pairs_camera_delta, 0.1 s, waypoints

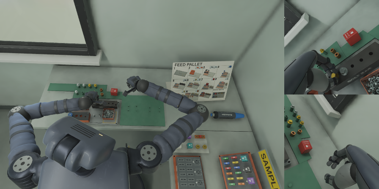R -67 -41 1116, -5 41 91, -49 -80 33, 19, tips 15 30 124, 23 64 125, 6 64 126, -10 40 66, -22 39 60. L -312 50 1148, -8 48 87, -2 88 -48, 7, tips 15 -36 124, 24 -57 125, 6 -59 126, -10 -43 56, -22 -42 51. Camera 1062, 5 -55 -84

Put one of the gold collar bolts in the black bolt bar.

R: position x=+0 y=+0 z=+1 rotation rx=-0.1 ry=+0.1 rz=+0.0 grip=-1 thumb thumb_x=+0 thumb_y=+0 thumb_z=+0 index index_x=+0 index_y=-1 index_z=+0 middle middle_x=+0 middle_y=+1 middle_z=+0 ring ring_x=+0 ring_y=+0 ring_z=+0 little little_x=+0 little_y=+0 little_z=+0 | L: position x=+0 y=+0 z=+0 rotation rx=+0.1 ry=+0.0 rz=+0.0 grip=+4 thumb thumb_x=+0 thumb_y=+2 thumb_z=+0 index index_x=+0 index_y=-2 index_z=+0 middle middle_x=+1 middle_y=-3 middle_z=+0 ring ring_x=+0 ring_y=+0 ring_z=+0 little little_x=+1 little_y=+1 little_z=+1
